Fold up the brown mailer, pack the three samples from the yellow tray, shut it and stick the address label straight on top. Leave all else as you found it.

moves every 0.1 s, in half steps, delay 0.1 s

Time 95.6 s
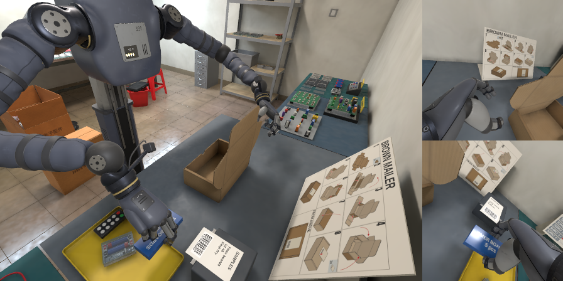C535 R474616319503600498585496448045t515518624i524577625m507578625r490543556l478542551e371561331 L557606423458564436416500555049t515485625i524421626m506421625r490460566l478461560e516558534

R535480600
R537480601
R538480599500502500500
R544482596
R551486593e583542533
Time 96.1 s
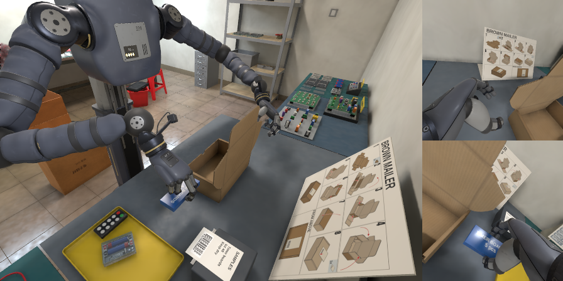C535 R484611347503600498585496447045t515518624i524577625m507578625r490543556l478542551e385573337 L557606423458564436416500555049t515485625i524421626m506421625r490460566l478461560e516558534

R558492591e590536538
R563498587e592532546
R566500585502502501500e590528552
R568500583e588520556
R566504582e582514557
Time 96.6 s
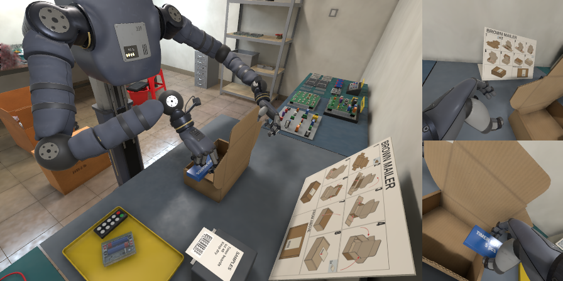C535 R500609372503600498584497446045t515518624i524577625m507578625r490543556l478542551e409583349 L557606423458564436416500555049t515485625i524421626m506421625r490460566l478461560e516558534

R560514576e571510556
R541542551e535514542
R520570525e501518527 L500498500
R504586508e482518517
R500582500e478516512
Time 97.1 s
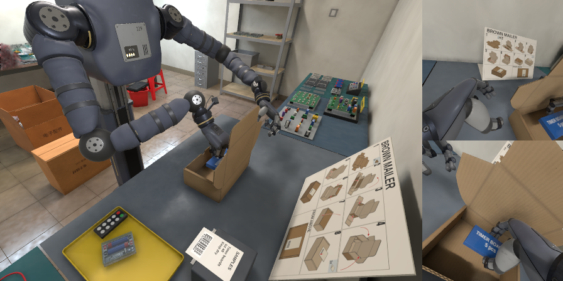C535 R513618388502600498584497446045t515518624i524577625m507578625r490543556l478542551e423587361 L557606423458564436416500555049t515485625i524421626m506421625r490460566l478461560e516558534

R498564499e482512510
R498544499e488508507
R500522500
hold
R498500499
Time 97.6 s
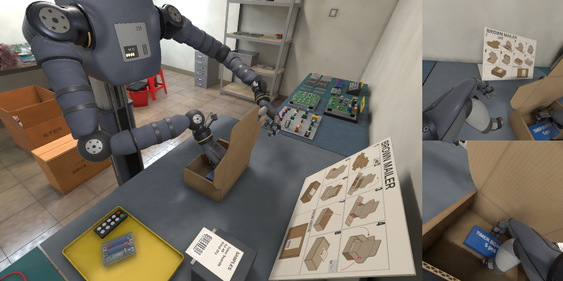C535 R513633388502600498584497446045t515518624i524577625m507578625r490543556l478542551e420590364 L557606423458564436416500555049t515485625i524421626m506421625r490460566l478461560e516558534

hold
hold
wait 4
Rt501506499i500497499m500497499
Rt500501500i500499500m500499500
Rt500499500i500502500m500502500
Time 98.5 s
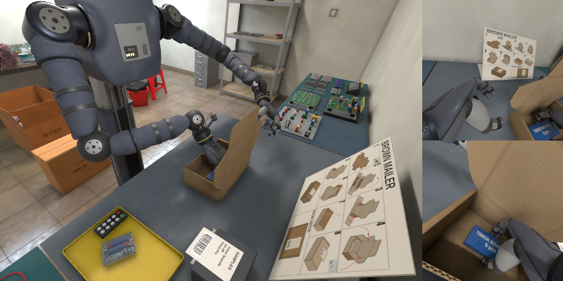C535 R513633388502600498584497446046t515517624i524578625m507578625r490543556l478542551e420590364 L557606423458564436416500555049t515485625i524421626m506421625r490460566l478461560e516558534

Rt500498500i500503500m500503500
Rt500497500i500504500m500504500
Rt500492500i500506500m500506500r500499502l500499501
Rt500493500r500497503l501497503
Rr500499505l500499504
Rr500499504l500499503
